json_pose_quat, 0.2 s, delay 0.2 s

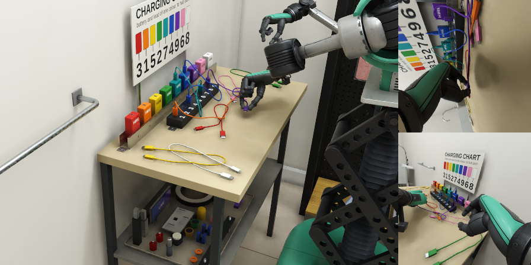R 460 -298 162, 6 62 -78, 79 45 42, 8, tips 15 30 124, 16 64 125, 6 43 74, -10 40 66, -21 40 59. L 423 33 39, -2 78 -62, -100 -2 0, 2, tips 14 -34 124, 16 -57 125, 7 -45 63, -10 -41 57, -22 -42 51. Base. Camera 23 1408 744, 33 -80 -50, -92 -40 4
{"right": {"position": [0.460, -0.298, 0.162], "rotation": [0.118, -0.424, -0.844, -0.307], "gripper": 0.008, "thumb": [0.015, 0.030, 0.124], "index": [0.016, 0.064, 0.125], "middle": [0.006, 0.043, 0.074], "ring": [-0.010, 0.040, 0.066], "little": [-0.021, 0.040, 0.059]}, "left": {"position": [0.423, 0.033, 0.039], "rotation": [0.306, -0.643, 0.629, 0.311], "gripper": 0.002, "thumb": [0.014, -0.034, 0.124], "index": [0.016, -0.057, 0.125], "middle": [0.007, -0.045, 0.063], "ring": [-0.010, -0.041, 0.057], "little": [-0.022, -0.042, 0.051]}, "base": [0.000, 0.000, 0.000]}

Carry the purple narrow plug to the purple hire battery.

{"right": {"index": [0.015, 0.064, 0.125], "middle": [0.006, 0.044, 0.074], "ring": [-0.010, 0.040, 0.065]}, "left": {"position": [0.421, 0.031, 0.067], "rotation": [0.287, -0.654, 0.638, 0.287], "gripper": 0.000, "thumb": [0.017, -0.047, 0.120], "index": [0.018, -0.047, 0.122], "ring": [-0.010, -0.043, 0.056], "little": [-0.021, -0.042, 0.051]}}
